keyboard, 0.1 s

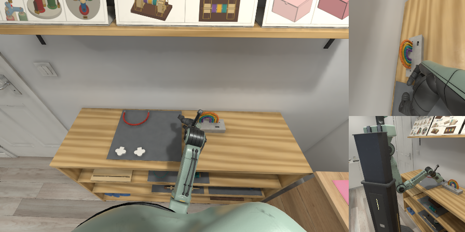R 51 664 556, -53 28 80, 67 72 19, 11, tips 22 35 129, 23 78 131, 8 52 89, -13 49 80. Base. Head -40 49. Camera 789, 0 76 65, 100 0 0

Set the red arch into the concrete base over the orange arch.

> a19 f4 w3 k1 q4 l4 x1
